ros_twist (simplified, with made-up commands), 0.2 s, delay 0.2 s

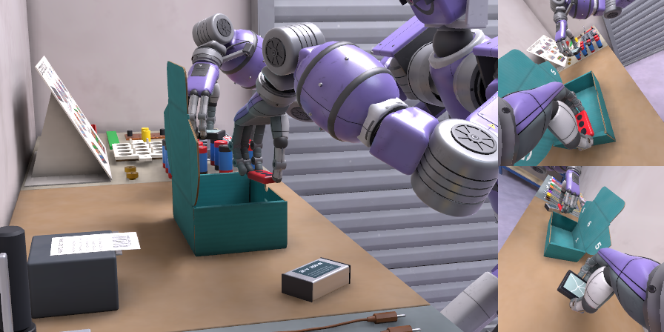R 513 -290 959, 0 0 -100, 49 87 0, 43, tips 15 18 124, 21 76 125, 4 76 125, -12 76 122. L 482 83 949, 0 1 -100, -30 96 1, 50, tips 15 -13 124, 21 -77 125, 4 -78 125, -13 -72 122. Base. Camera 767 1183 1197, -22 -95 -21, -97 23 -1

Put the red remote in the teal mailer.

right_twist: {linear: {x: 0.000, y: 0.000, z: 0.000}, angular: {x: 0.00, y: 0.00, z: 0.00}}
right_gripper: {position: 0.028}
right_thumb: {thumb_x: 0.000, thumb_y: 0.000, thumb_z: 0.000}
right_index: {index_x: 0.000, index_y: 0.000, index_z: 0.000}
right_middle: {middle_x: 0.000, middle_y: 0.000, middle_z: 0.000}
right_ring: {ring_x: 0.000, ring_y: 0.000, ring_z: 0.000}
left_twist: {linear: {x: 0.025, y: -0.108, z: -0.194}, angular: {x: 0.03, y: 0.00, z: -0.54}}
left_gripper: {position: 0.035}
left_thumb: {thumb_x: 0.000, thumb_y: 0.000, thumb_z: 0.000}
left_index: {index_x: 0.000, index_y: 0.000, index_z: 0.000}
left_middle: {middle_x: 0.000, middle_y: 0.000, middle_z: 0.000}
left_ring: {ring_x: 0.000, ring_y: 0.000, ring_z: 0.000}
cmd_vel: {linear: {x: 0.000, y: 0.000}, angular: {z: 0.00}}
